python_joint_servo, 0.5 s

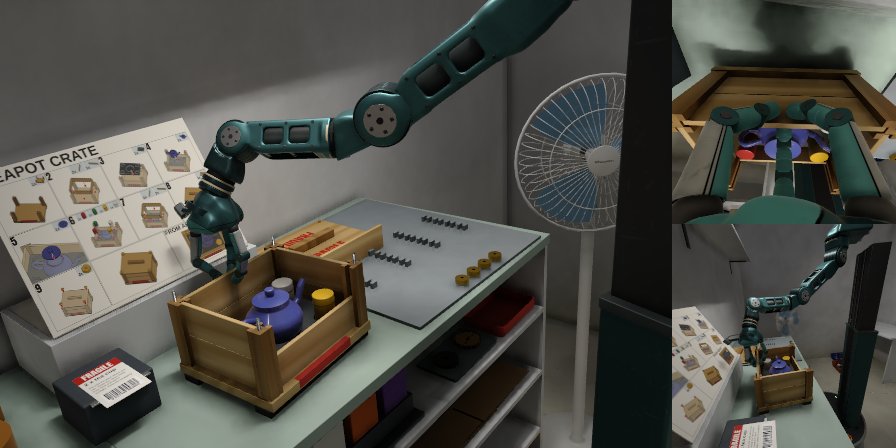R joints -43 48 42 30 -64 136, 463 435 144, -10 -1 -100, -14 -99 2, 12, tips 0 -14 151, 11 6 150, -14 8 152. Torso joints 838. Base. Camera -505 752 619, 81 -46 -37, -53 -84 -11
arm.servo_j([-0.749, 0.841, 0.729, 0.527, -1.115, 2.366])
arm.gripper.move(0.012)
arm.move_thumb(0.000, -0.014, 0.151)
arm.move_index(0.011, 0.006, 0.150)
arm.move_middle(-0.014, 0.008, 0.152)
torso.move(0.838)
base.move(0.000, 0.000, 0.000)

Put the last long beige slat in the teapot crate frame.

arm.servo_j([-0.745, 0.829, 0.839, 0.508, -1.202, 2.415])
arm.gripper.move(0.026)
arm.move_thumb(0.000, -0.022, 0.153)
arm.move_index(0.019, 0.010, 0.152)
arm.move_middle(-0.019, 0.011, 0.152)
